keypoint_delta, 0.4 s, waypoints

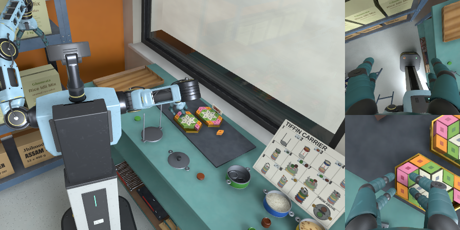R 118 1029 1314, 15 94 31, 90 0 -43, 28, tips 19 -23 131, 19 21 131, -19 23 131, -19 -23 131. L -657 645 1309, 0 100 0, 94 0 35, 112, tips 19 66 131, 19 -66 131, -19 -66 131, -19 66 131. Base. Camera 1083, 5 62 78, 100 -8 0

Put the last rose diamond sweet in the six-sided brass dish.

R501494501492500501502500499t500499500i500502500m500502500r500498500 L499500500501500500501500500 B500500500
